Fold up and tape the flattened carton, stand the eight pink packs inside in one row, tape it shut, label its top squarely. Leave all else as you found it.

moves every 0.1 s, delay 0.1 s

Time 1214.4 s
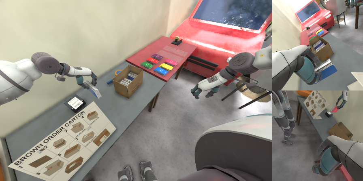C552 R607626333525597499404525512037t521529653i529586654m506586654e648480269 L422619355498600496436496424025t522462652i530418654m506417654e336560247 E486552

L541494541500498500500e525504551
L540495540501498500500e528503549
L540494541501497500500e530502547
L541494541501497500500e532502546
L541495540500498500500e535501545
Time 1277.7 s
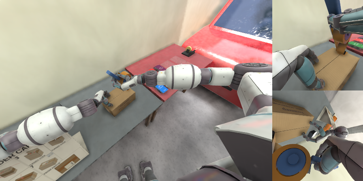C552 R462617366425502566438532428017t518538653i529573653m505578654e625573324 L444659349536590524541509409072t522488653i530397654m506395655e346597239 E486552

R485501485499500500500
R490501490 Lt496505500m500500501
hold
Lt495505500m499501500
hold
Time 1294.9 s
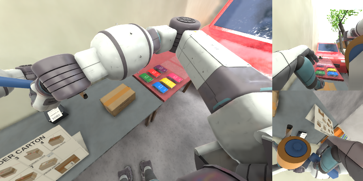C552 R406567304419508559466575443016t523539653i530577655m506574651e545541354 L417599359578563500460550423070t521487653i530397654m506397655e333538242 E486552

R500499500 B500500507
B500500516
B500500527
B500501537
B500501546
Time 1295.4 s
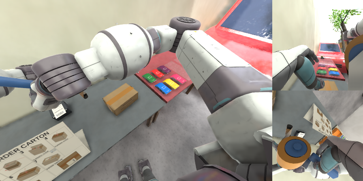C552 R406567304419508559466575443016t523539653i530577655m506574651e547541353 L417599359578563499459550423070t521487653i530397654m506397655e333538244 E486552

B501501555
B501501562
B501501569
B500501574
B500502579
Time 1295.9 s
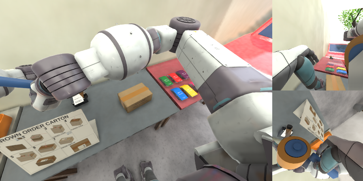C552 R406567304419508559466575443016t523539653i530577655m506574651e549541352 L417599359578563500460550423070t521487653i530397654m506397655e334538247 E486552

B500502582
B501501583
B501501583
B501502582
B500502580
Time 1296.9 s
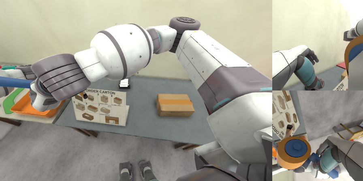C552 R406567304419508559466575444016t523539653i530577655m506574651e548541353 L417599359578563500460550423070t521487653i530397654m506397655e334538246 E486552

B501501541
B500500531
B500500520
B500500510
hold
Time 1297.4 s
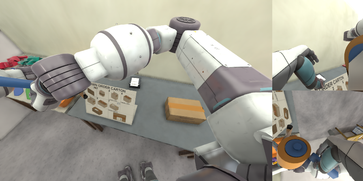C552 R406567304419508559466575444016t523539653i530577655m506574651e546541354 L417599359578562500460550423070t521487653i530397654m506397655e334538243 E486552

hold
hold
hold
hold
hold
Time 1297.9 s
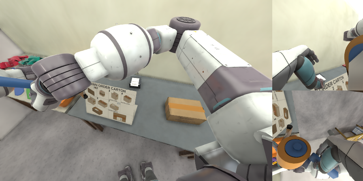C552 R406567304419508559466575443016t523539653i530577655m506574651e545541354 L417599359578563499460550423070t521487653i530397654m506397655e333538242 E486552

hold
hold
R503476501
R506452502500500499500
R508439502500500499500
R510442502499501499500
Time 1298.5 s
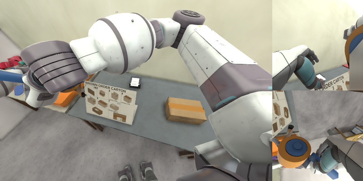C552 R408558305419508559466575443016t523539653i530577655m506573651e547534353 L417599359578563500460550423070t521487653i530397654m506397655e333538242 E486552

R515444505498501500500
R521445508498501499500
R526448510497501499500
R530449511497501499500
R535454513496501499500
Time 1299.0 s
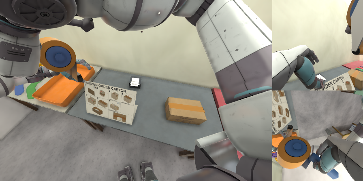C552 R417529308420512559466573440016t523539653i530577655m506573651e559513350 L417599359578563500460550423070t521487653i530397654m506397655e334538242 E486552

R539458515495501499500
R543464517494502499500
R547470519494502499500
R550476520493502499500e553506486
R551480521493502498500e553509485
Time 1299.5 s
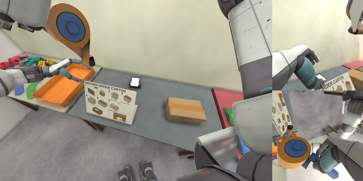C552 R437509316422519559466567434016t523539653i530577655m506573651e583509345 L417599359578563500460550423070t521487653i530397654m506397655e333538242 E486552

R553484521493502498500e551513483
R553489521493502498500e549517482
R554495522493503498500e549520480
R554498523493503498500e547521478
R554501523492503497500e545520476
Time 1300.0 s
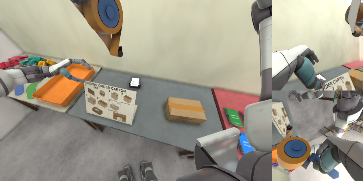C552 R465503326424529558465558426016t523539653i530577655m506573651e610517336 L417599359578563500460550423070t521487653i530397654m506397655e333538242 E486552

R554504522492502497500e542520474
R553508521493502498500e542521471
R553511522493503498500e541521469
R553513522492503497500e537519469
R553515522492502497500e535517467
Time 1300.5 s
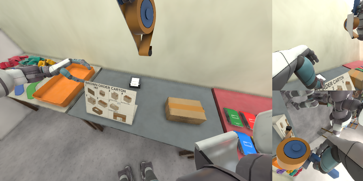C552 R493505337427539556464548420016t523539653i530577655m506573651e632528321 L417599359578563500460550423070t521487653i530397654m506397655e333538242 E486552

R552518522492502497500t491526490i500486495e532515466
R551520521493503497500e530513465
R550522521493503497500e527511466
R550524520493502497500e524510467
R549525520493502497500i499488496e521509469
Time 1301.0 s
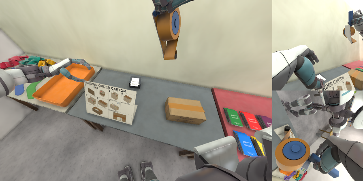C552 R520515347430548553462537415016t522538654i531576654m506573651e649536303 L417599360578563500460550423070t521487653i530397654m506397655e333538242 E486552

R548526520493503497500e519506469
R547529519493502497500e517503470
R547529518493502497500e515503472
R546531518493502497500
R544534518494502497500
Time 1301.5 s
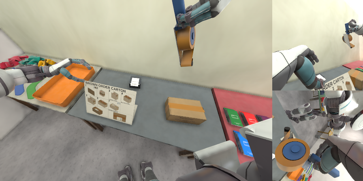C552 R545529357433556548461527412016t522538654i531576654m506573650e659539286 L417599360578563500460550423070t521487653i530397654m506397655e333538242 E486552

R542535518494502498500
R542536517494502497500
R541537516494502497500
R539538515494502497500
R538540514494502497500
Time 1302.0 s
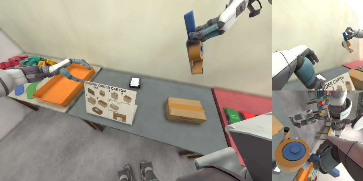C552 R568548366435563543459518411016t522538654i530576654m506573650e663540277 L417599360578563500460550423070t521487653i530397654m506397655e333538242 E486552

R536541514495502497500
R534543514495502498500
R533543513495502498500
R532545512496502497500
R529547511496501497500
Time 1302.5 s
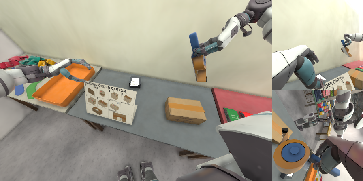C552 R587570373437568538456509410016t521538654i530575654m506573650e664541274 L417599360578563500460550423070t521487653i530397654m506397655e333538242 E486552

R527549510496501498500
R526549510496501498500
R523550509497501497500
R520552508498501497500
R517553507498502498500
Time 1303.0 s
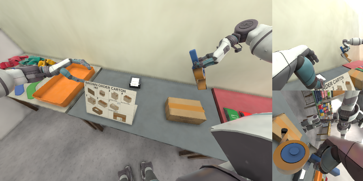C552 R601597378439572533455504411016t520538654i530575654m506573650e662545278 L417599360578563500459550423070t521487653i530397654m506397655e333538242 E486552

R516554506498501498500e494511514
R513554505498501498500e494511513
R509554504e493514514
R507557502499501498500t495528490m500488495e492517515
R506551502e492516515
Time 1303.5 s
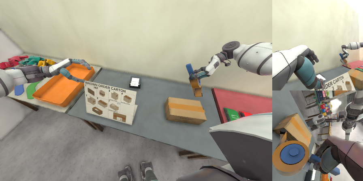C552 R609626381440573532454501411016t520537653i530574654m506573650e659552284 L417599359578563499459549423070t521487653i530397654m506397655e333538242 E486552

R504533500
R501512499
hold
hold
R500498499499500498500
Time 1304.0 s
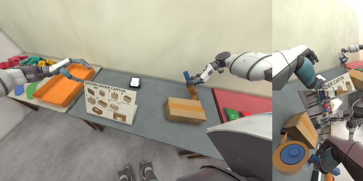C552 R610640382440573532454501411016t520537654i530574654m506573650e657557288 L417599359578563500459550423070t521487653i530397654m506397655e333538242 E486552

hold
R498505502498499496500t497528490
R494518503496498489500
R490527504494497484500
R489530505494497482500
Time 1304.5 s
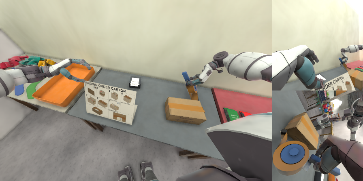C552 R609646382447580527456501410016t520537654i530574654m506573650e654559292 L417599360578563500459550423070t521487653i530397654m506397655e333538243 E486552

R488531506493498482500
R487532506492499483500
R488534506491500483500e477515529
R492537504492500483500e476515528
R494536502492500483500e476515525
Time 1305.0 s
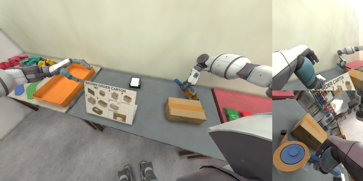C552 R605662384470594515459502409016t520537654i530574654m506573650e646566303 L417599359578563500459550423070t521487653i530397654m506397655e333538242 E486552

R496532501493500485500e477515522
R498528501494500487500t498528490i499490497e479514519
R499522501496500490500e483511514
R498518501497500492500e486509511
R498516500498500493500e487508510
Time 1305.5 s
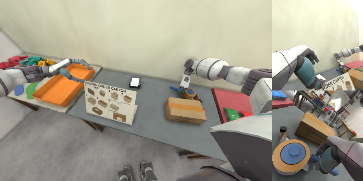C552 R604678384493600503459500409016t520537654i530574654m506573650e634574314 L417599359578563499459550423070t521487653i530397654m506397655e333538242 E486552

R499514499498500495500t499515496i500495498m501493497e489507507
R499506501t501500500i501500500m500499500e495502503
Rt500499500i500501500m500501500
Ri500501500
Rt499501499i499501500
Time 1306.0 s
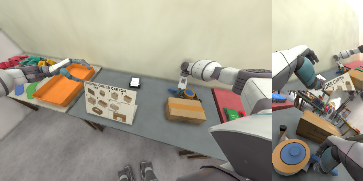C552 R604684385500600500459500409019t520535654i530575654m506574651e629577317 L417599359578563499460550423070t521487653i530397654m506397655e333538242 E486552

Rt500500499i500501500m500501500
Rt500496499i500506500m500505500
Rt501492499i500511500m500513501
Rt501490500i500513501m500516503
Rt501491501i500512501m500515503
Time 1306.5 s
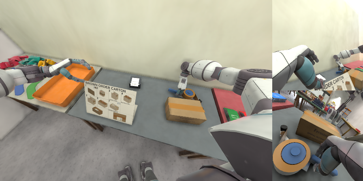C552 R604684385500600500459500409029t520531653i530581654m506580651e630576317 L417599359578563500460550423070t521487653i530397654m506397655e333538242 E486552

Rt501495500
Ri500504500m500503501
hold
Rm500499500
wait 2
R500483500
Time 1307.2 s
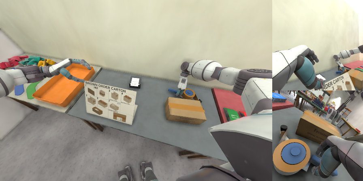C552 R604684385500600500459500409050t521523653i530593655m506594654e630576317 L417599359578563500460550423070t521487653i530397654m506397655e333538242 E486552

R500465500
R501455500
R500457498
R500458499e512481494
R500460501e510481496
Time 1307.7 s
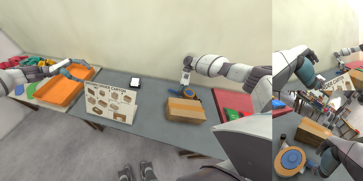C552 R604668385500600501459501409050t521523653i530593655m506594654e636570314 L417599359578563500460550423070t521487653i530397654m506397655e333538243 E486552

R500475501
R500492500
hold
hold
hold
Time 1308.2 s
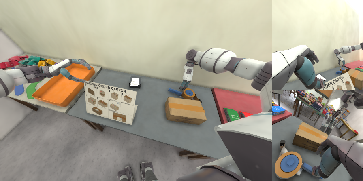C552 R604657385500600500459501409050t521523653i530593655m506594654e639564312 L417599359578563500460550423070t521487653i530397654m506397655e333538242 E486552

Re499495502
Re499488504
Re498485506
R500500500e498485506
Re498485506
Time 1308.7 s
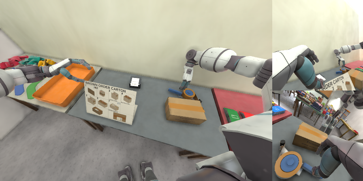C552 R604657385500600500459500409050t521523653i530593655m506594654e638561314 L417599359578563500459550423070t521487653i530397654m506397655e333538242 E486552

Re497486506
Re497486506
Re496485506
Re495485507
Re495485506
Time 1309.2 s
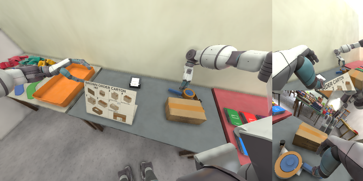C552 R604657385500600500459500409050t521523653i530593655m506594654e637553317 L417599359578563499459550423070t521487653i530397654m506397655e333538242 E486552

Re495486507
hold
hold
hold
hold
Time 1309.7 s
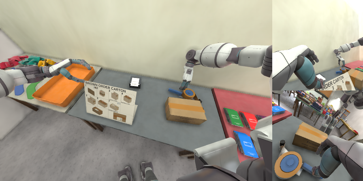C552 R604657384500600500459500409050t521523653i530593655m506594654e635548319 L417599359578563499460550423070t521487653i530397654m506397655e333538242 E486552

hold
R498500500501502501500i500499499
R490501500506507506500t500503500i500495499m500496500
R481501499512512511500t500507500i500492500m500493500e524497475
R476501498516515513500t500510500i500490500m500490500e529497467
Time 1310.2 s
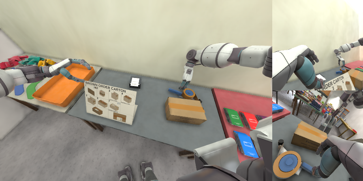C552 R602657385497600503455502410049t521523653i530592654m506593654e637548317 L417599359578563500460550423070t521487653i530397654m506397655e333538242 E486552

R474501497516517513500t500510500i500491500m500490500e529499464
R473501498516518512500t500505499i500497499m500498499e527501464
R472503498516519511500t500497500i500501500m500499500e524502467
R470502499516519511500t500499500i500499500m500498500
R469501499515520511500t500501501i500498501
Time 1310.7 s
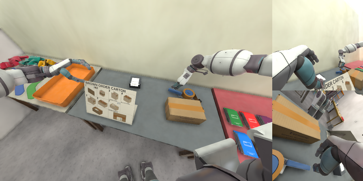C552 R587658386484593534429513430029t522533652i530582654m506583654e650547301 L417599359578563500460550423070t521487653i530397654m506397655e333538243 E486552

R468501499513521510500
R467502499512522509500t500501500i499500500
R465502499511522509500t501511497i500493498m500496499
R465502499510522509500t500501500i500499500m500500501
R471501500506517507500t500503500i500498500m501500500e497496506
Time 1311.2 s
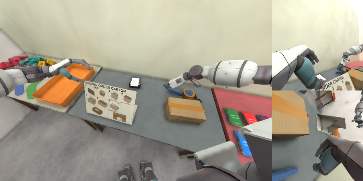C552 R571659387489580559407512465024t522535653i529579654m506580654e656549291 L417599359578563500460550423070t521487653i530397654m506397655e333538243 E486552

R479500500503512505500t499496502i500504501m500502501e495494510
R483500501502509504500m500501500e493491513
R483502499502508505500
R481498500502507505500
R482500500501509505500e482478527
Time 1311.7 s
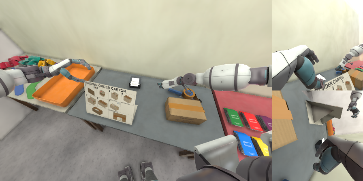C552 R559659387496575566401504489025t521535654i530580655m506580655e653545297 L417599359578563500460550423070t521487653i530397654m506397655e333538242 E486552

R477500503500513507500e482486526
R471502502498516509500e482499524
R465502502497518512500e485513519
R461500503496518515500e490525512
R462502502495516519500
